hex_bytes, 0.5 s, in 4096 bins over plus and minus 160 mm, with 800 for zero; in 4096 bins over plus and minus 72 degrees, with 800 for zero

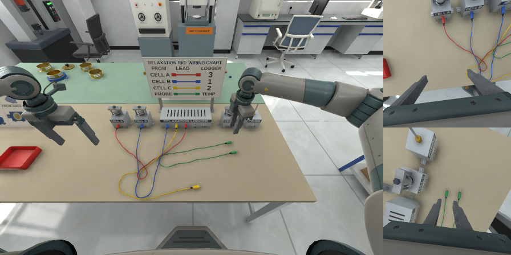R 208 532 460, 0 100 0, 20 0 -98, 36. L -448 462 330, 0 100 0, 100 0 0, 128. Base. Head 0 49. Camera 1489, 0 75 66, 100 0 0

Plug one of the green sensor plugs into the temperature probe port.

7F27E5A178058057D4B71800800800800800800000800800800800800
